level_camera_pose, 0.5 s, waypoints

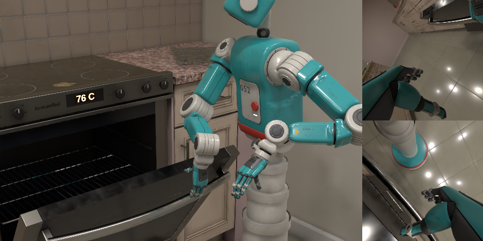R 26 601 1282, -55 54 63, 39 84 -38, 63, tips 10 -5 82, 14 67 83, 2 68 83, -8 68 80, -18 67 68. L 162 538 1100, 0 100 0, 87 0 50, 63, tips 10 8 81, 14 -69 82, 3 -70 83, -8 -70 80, -19 -69 68. Camera 1314, 0 30 95, 100 1 0
R506650571445554563539584462063t500500500i500500500m500500500r500500500l500500500 L541635525500600500587500550063t500500500i500500500m500500500r500500500l500500500

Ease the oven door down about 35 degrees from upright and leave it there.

done
